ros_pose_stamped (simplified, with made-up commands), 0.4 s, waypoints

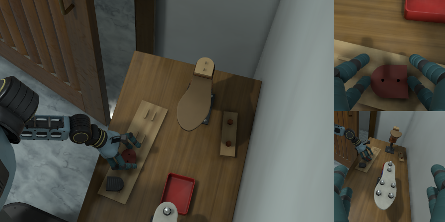R 493 -78 411, -14 92 -36, 93 25 26, 112, tips 19 -66 131, 19 66 131, -19 66 131, -19 -66 131. L 294 387 39, 65 17 -74, 25 -97 0, 54, tips 19 35 131, 19 -35 131, -19 -36 131, -19 35 131. Base. Camera 602 -181 1706, -14 41 -90, 92 39 3
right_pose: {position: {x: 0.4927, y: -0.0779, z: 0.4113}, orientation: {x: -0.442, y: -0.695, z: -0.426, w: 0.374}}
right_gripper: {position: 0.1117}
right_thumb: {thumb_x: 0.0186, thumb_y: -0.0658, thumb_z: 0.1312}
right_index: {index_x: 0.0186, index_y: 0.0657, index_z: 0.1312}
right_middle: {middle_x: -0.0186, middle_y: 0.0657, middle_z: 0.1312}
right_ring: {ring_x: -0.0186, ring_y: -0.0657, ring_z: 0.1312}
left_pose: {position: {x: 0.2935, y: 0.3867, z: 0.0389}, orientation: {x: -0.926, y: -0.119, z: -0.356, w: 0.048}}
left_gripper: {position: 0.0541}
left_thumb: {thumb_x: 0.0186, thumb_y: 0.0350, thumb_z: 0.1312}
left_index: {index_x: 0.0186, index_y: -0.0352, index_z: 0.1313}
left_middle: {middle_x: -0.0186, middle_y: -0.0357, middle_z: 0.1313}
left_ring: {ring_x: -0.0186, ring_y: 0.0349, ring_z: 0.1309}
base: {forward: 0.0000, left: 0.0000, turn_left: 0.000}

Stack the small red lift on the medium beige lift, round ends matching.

right_pose: {position: {x: 0.4927, y: -0.0778, z: 0.4113}, orientation: {x: -0.442, y: -0.695, z: -0.426, w: 0.374}}
left_pose: {position: {x: 0.2944, y: 0.3866, z: 0.0495}, orientation: {x: -0.926, y: -0.119, z: -0.356, w: 0.048}}
left_gripper: {position: 0.0526}
left_thumb: {thumb_x: 0.0186, thumb_y: 0.0344, thumb_z: 0.1308}
left_index: {index_x: 0.0186, index_y: -0.0345, index_z: 0.1309}
left_middle: {middle_x: -0.0186, middle_y: -0.0345, middle_z: 0.1311}
left_ring: {ring_x: -0.0186, ring_y: 0.0347, ring_z: 0.1308}
base: {forward: -0.0002, left: 0.0001, turn_left: 0.000}
